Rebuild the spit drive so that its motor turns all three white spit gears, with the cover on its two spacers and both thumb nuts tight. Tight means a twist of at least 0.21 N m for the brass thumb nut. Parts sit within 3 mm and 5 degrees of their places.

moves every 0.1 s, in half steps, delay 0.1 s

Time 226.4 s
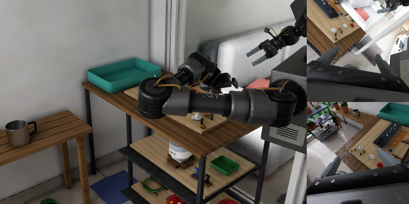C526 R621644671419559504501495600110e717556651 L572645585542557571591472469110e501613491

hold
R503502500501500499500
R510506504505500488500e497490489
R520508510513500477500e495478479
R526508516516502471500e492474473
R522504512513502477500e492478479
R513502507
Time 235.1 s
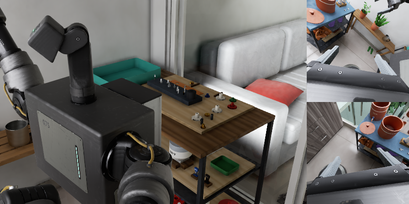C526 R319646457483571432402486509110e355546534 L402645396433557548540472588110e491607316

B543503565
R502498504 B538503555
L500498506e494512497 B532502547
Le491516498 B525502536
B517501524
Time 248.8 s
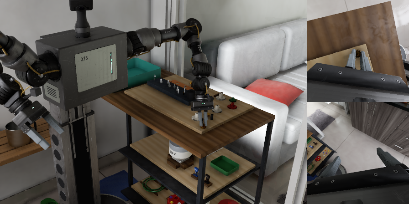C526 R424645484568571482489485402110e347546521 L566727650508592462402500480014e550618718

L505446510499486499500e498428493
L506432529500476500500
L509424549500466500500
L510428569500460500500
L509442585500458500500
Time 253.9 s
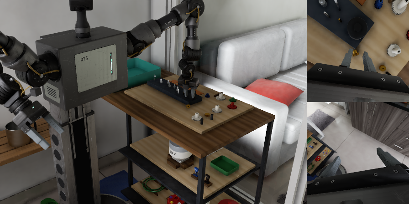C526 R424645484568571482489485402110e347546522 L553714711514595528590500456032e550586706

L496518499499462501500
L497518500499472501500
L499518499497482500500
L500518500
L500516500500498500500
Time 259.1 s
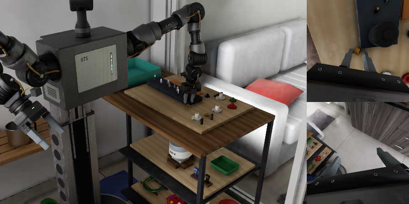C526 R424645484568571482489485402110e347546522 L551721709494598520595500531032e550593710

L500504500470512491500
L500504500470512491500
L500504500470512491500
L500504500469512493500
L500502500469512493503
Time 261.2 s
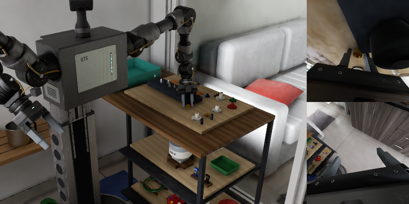C526 R424645484568571482489485402110e347546522 L551728707505593465600499510038e541600725

hold
L500500500500500500462
hold
hold
hold
hold
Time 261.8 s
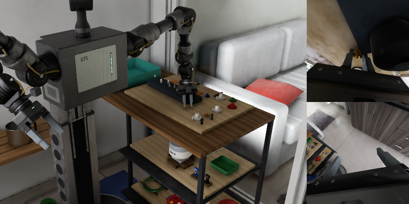C526 R424645484568571482489485402110e347546522 L551729707505593465600498510026e541601725

hold
hold
hold
L496482499503498500500
L489466500510496501500
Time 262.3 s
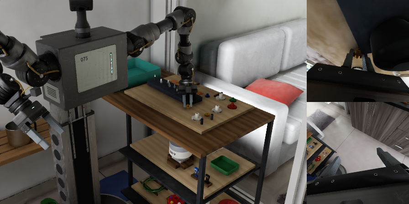C526 R424645484568571482489485402110e347546522 L551729707505593465600498510026e541601725

L475458507521490503500
L462464514531486504500
L456470522537484507500
L453474528539484508500
L452484535537482510500e516476468
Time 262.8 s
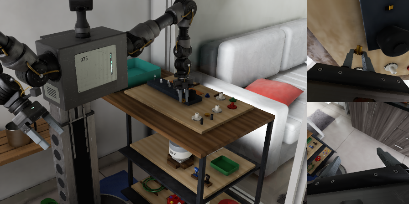C526 R424646484568571482489485402110e347546522 L543720710504599486598498519026e541589720

L448494542537482510500
L444502546537482513500
L443504548537484513500
L443506548536484514500
L443506548536484514500
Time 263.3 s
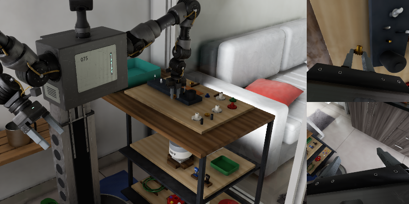C526 R424645484568571482489485402110e347546522 L530719721495598517594499533026e545588715

L441506549537482515500
L441504549536482517500
L440502548535482518500
L441502546535482518500
L440504548536482520500
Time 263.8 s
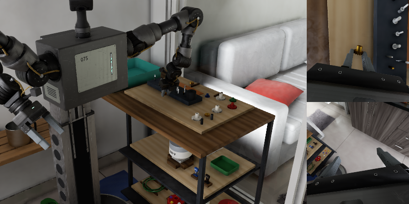C526 R424645484568571482489485402110e347546522 L516720732478588543589499546026e549599714

L441506549535484521500
L440510548534484523500
L443514548534484523500
L441514549534482523500
L443512548531482523500
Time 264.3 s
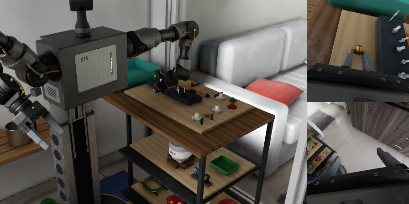C526 R424645484568571482489485402110e347546522 L502723744457567560581500558026e546619723

L448510539526486522500
L456508530521490519500e465570520
L467508524516492515500e490548499
L479510516513494509500e501536490
L489512509e500530492
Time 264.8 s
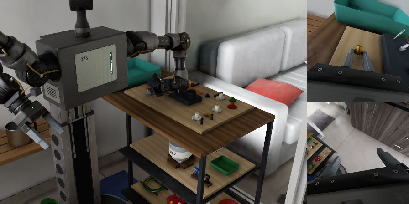C526 R424645484568571482489485402110e347546522 L491725752441547566575500567026e536638730

L493514505503498503500e500520494
L497514503e497516497
Le499508499
hold
L501500499
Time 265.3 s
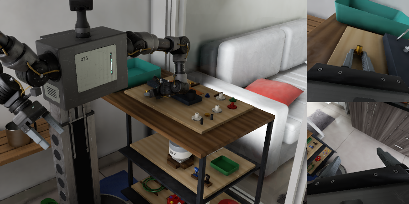C526 R424645484568571482489485402110e347546522 L490728753439545566574500568026e536642729

hold
L500500500500500500516
hold
hold
hold
hold
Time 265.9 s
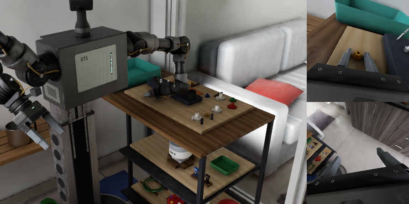C526 R424645484568571482489485402110e347546521 L490728753440545566574500568042e536642729

hold
L500498500496498496500
L500494500490494491500
L500488500482490484500
L499484499479486478500
L500482497476484476500
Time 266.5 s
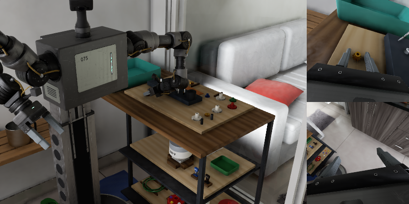C526 R424645484568571482489485402110e347546522 L490727753440554560571500571042e538635729

L501482496476482473500
L503484497476482473500
L503484497476482473497
L501488499478484471500
L501492499479484470494
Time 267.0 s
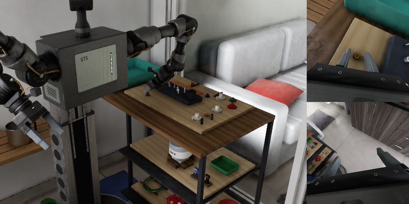C526 R424645484568571482489485402110e347546521 L490723753448575540560500580038e544612724

L500496497479482470500
L503496497479484470500
L503496497480484468500
L503496497482484470496
L501498499486488477500
